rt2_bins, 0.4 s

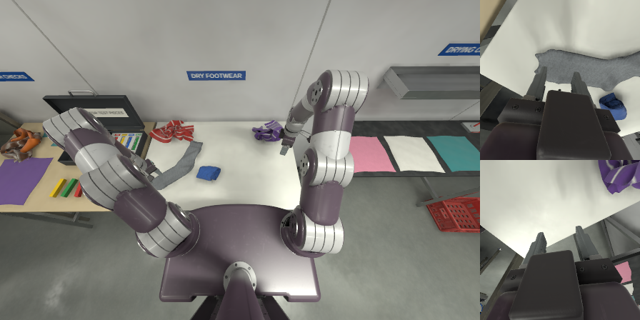R 470 -226 1013, 1 0 -100, 94 -35 1, 60. L 348 443 919, 6 -7 -100, 63 -77 9, 50. Base. Head 0 60. Camera 10 1 1687, 50 0 -87, 0 -100 0

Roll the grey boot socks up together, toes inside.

0 128 128 128 128 128 128 92 115 136 122 127 127 117 119 128 128 128 128 128
